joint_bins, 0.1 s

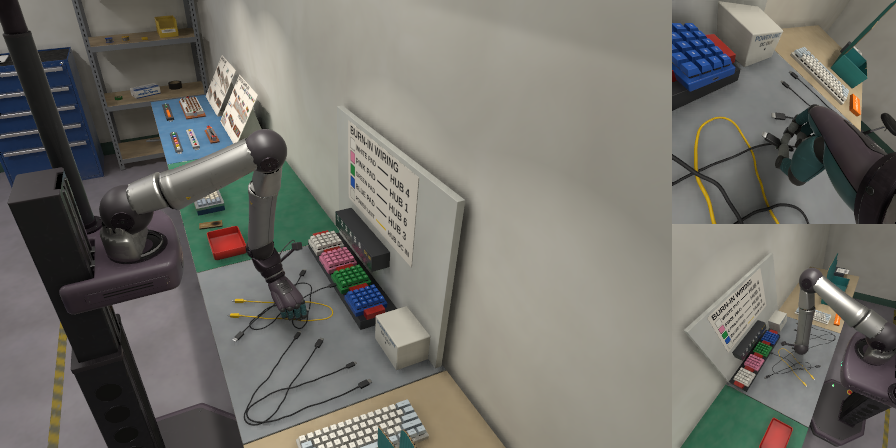R joints 12 71 18 115 66 -56 5, 430 -65 849, 10 1 -99, 24 -97 1, 0, tips 17 39 107, 19 52 109, 6 45 62, -11 43 55, -22 42 50. Torso joints 856. Base. Camera 150 -1076 1838, 31 78 -54, 92 -38 -2

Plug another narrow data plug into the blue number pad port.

129 130 133 118 149 124 124 0 128 127 129 128 129 129 128 128 128 128 128 128 128 128 128 128 128 128 128
